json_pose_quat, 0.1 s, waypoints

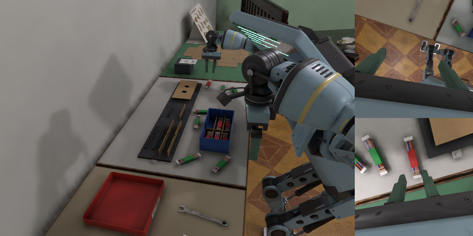R 493 -630 87, 3 26 -96, 98 -17 -1, 33. L 314 357 330, 0 0 -100, 0 -100 0, 110. Base. Camera 392 938 781, 17 -82 -55, -98 -18 -4
{"right": {"position": [0.493, -0.630, 0.087], "rotation": [0.092, -0.759, -0.637, -0.098], "gripper": 0.033}, "left": {"position": [0.314, 0.357, 0.330], "rotation": [0.000, 1.000, 0.001, 0.000], "gripper": 0.110}, "base": [0.000, 0.000, 0.000]}

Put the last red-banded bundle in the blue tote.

{"right": {"position": [0.492, -0.638, 0.033], "rotation": [0.085, -0.758, -0.641, -0.092], "gripper": 0.029}, "base": [0.000, -0.001, 0.000]}
